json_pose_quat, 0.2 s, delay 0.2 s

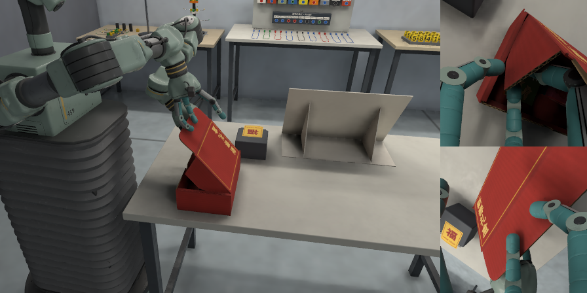R 498 -2 1029, 32 2 -95, -94 -7 -32, 77, tips 0 -81 146, 26 14 148, -25 14 147. L 494 125 905, 67 3 -74, 68 -42 60, 24, tips 0 21 146, 18 -10 145, -16 -9 145. Base. Camera 761 -867 1469, -19 84 -50, 98 22 1
{"right": {"position": [0.498, -0.002, 1.029], "rotation": [0.119, -0.724, 0.670, -0.114], "gripper": 0.077, "thumb": [0.000, -0.081, 0.146], "index": [0.026, 0.014, 0.148], "middle": [-0.025, 0.014, 0.147]}, "left": {"position": [0.494, 0.125, 0.905], "rotation": [0.180, 0.784, 0.507, 0.309], "gripper": 0.024, "thumb": [0.000, 0.021, 0.146], "index": [0.018, -0.010, 0.145], "middle": [-0.016, -0.009, 0.145]}, "base": [0.000, 0.000, 0.000]}

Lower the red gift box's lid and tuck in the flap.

{"right": {"gripper": 0.073, "index": [0.020, 0.011, 0.148], "middle": [-0.024, 0.017, 0.146]}, "left": {"position": [0.479, 0.122, 0.908], "rotation": [0.157, 0.790, 0.526, 0.273], "gripper": 0.062, "thumb": [0.000, 0.045, 0.146], "index": [0.032, -0.019, 0.147], "middle": [-0.032, -0.018, 0.147]}}
